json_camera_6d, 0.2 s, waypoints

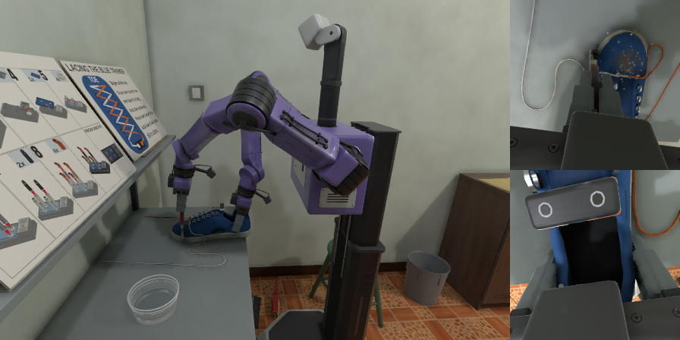R -75 205 1045, -31 92 26, -12 -31 94, 73. L -250 125 915, -17 90 39, -10 -41 91, 9. Base. Camera 567, 2 -95 -31
{"right": {"position": [-0.075, 0.205, 1.045], "rotation": [-0.945, -0.259, -0.200, -0.115, -0.308, 0.944], "gripper": 0.073}, "left": {"position": [-0.250, 0.125, 0.915], "rotation": [-0.979, -0.118, -0.164, -0.103, -0.410, 0.906], "gripper": 0.009}, "base": [0.000, 0.000, 0.000]}

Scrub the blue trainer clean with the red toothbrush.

{"right": {"position": [-0.076, 0.211, 1.047], "rotation": [-0.946, -0.246, -0.209, -0.127, -0.311, 0.942], "gripper": 0.063}, "left": {"position": [-0.265, 0.124, 0.921], "rotation": [-0.943, -0.312, 0.113, 0.233, -0.378, 0.896], "gripper": 0.000}, "base": [0.000, 0.000, 0.000]}
